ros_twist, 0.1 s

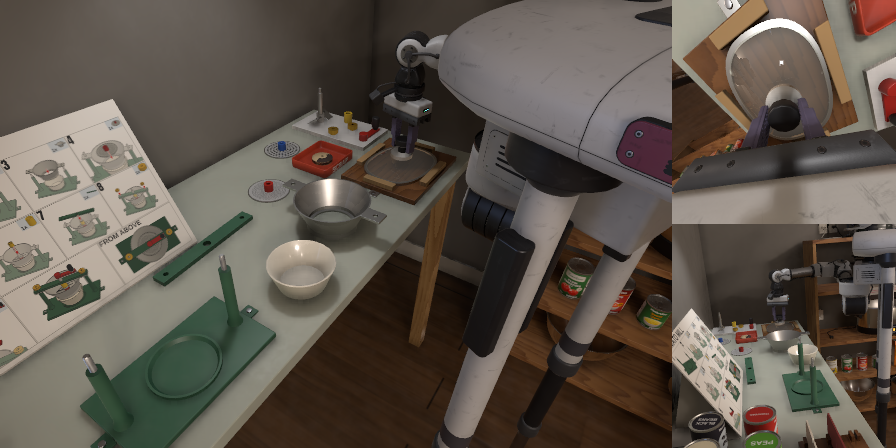R 641 -155 873, 0 0 -100, 100 8 0, 38. Base. Camera -64 517 1360, 66 -44 -61, -56 -83 1

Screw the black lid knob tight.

twist: {linear: {x: 0.002, y: -0.007, z: -0.001}, angular: {x: 0.02, y: 0.00, z: -0.49}}
gripper: {position: 0.028}
cmd_vel: {linear: {x: 0.000, y: 0.000}, angular: {z: 0.00}}
